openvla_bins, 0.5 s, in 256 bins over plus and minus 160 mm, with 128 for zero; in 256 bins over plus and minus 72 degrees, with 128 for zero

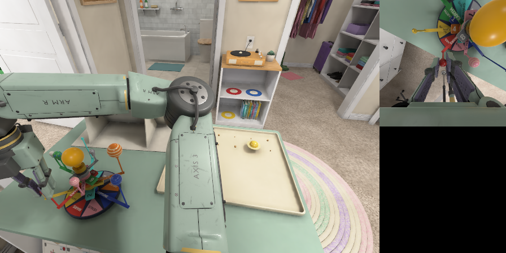R -353 149 419, 0 80 61, 95 -19 26, 14. Base. Camera 531, 0 -79 -61

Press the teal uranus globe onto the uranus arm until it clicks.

128 126 126 128 128 128 54 128 128 128
